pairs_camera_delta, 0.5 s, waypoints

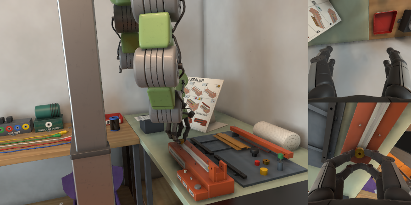R 104 156 1118, 5 97 22, -74 18 -65, 16, tips 18 -16 146, 18 16 146, -18 5 141, -18 -5 141. L -138 -211 1637, 3 89 46, -99 10 -13, 126, tips 18 74 147, 18 -74 147, -18 -74 147, -18 74 147. Base. Camera 472, -6 -97 -22

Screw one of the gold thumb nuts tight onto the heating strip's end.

R: position x=+6 y=-2 z=+3 rotation rx=+1.1 ry=+20.3 rz=+4.4 grip=-15 thumb thumb_x=+0 thumb_y=+35 thumb_z=-22 index index_x=+0 index_y=-48 index_z=-35 middle middle_x=+0 middle_y=-34 middle_z=-25 ring ring_x=+0 ring_y=+34 ring_z=-25 | L: position x=+0 y=+0 z=+0
